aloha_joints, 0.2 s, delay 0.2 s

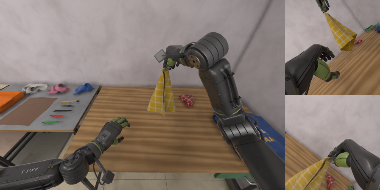R joints 71 19 -31 112 25 -99 33, 575 -106 1220, 50 7 -86, 85 13 51, 0, tips 14 46 124, 23 55 127, 4 44 123, -12 47 121, -28 49 109. L joints 43 60 -76 140 -22 -48 80, 430 85 965, 59 -33 -74, -63 38 -67, 49, tips 15 -15 124, 21 -79 125, 4 -79 125, -13 -80 122, -28 -82 109. Torso joints 423. Base. Head 0 36. Camera 125 1 1407, 80 0 -60, 0 -100 0
[0.758, 1.041, -1.335, 2.442, -0.389, -0.845, 1.401, 0.51, 0.015, -0.015, 0.124, 0.021, -0.079, 0.125, 0.004, -0.079, 0.125, -0.013, -0.080, 0.122, -0.028, -0.082, 0.109, 1.238, 0.331, -0.533, 1.954, 0.430, -1.734, 0.584, 0.00, 0.014, 0.046, 0.124, 0.023, 0.055, 0.127, 0.004, 0.044, 0.123, -0.012, 0.047, 0.121, -0.028, 0.049, 0.109, 0.423, 0.000, 0.000, 0.000, 0.000, 0.630]

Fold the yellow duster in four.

[0.710, 1.050, -1.316, 2.431, -0.486, -0.816, 1.449, 0.51, 0.015, -0.015, 0.124, 0.021, -0.079, 0.125, 0.004, -0.079, 0.125, -0.013, -0.080, 0.122, -0.028, -0.082, 0.109, 1.244, 0.306, -0.542, 1.963, 0.428, -1.747, 0.598, 0.00, 0.021, 0.086, 0.100, 0.019, 0.027, 0.114, 0.005, 0.038, 0.119, -0.012, 0.047, 0.121, -0.028, 0.050, 0.109, 0.423, 0.000, 0.000, 0.000, -0.001, 0.631]
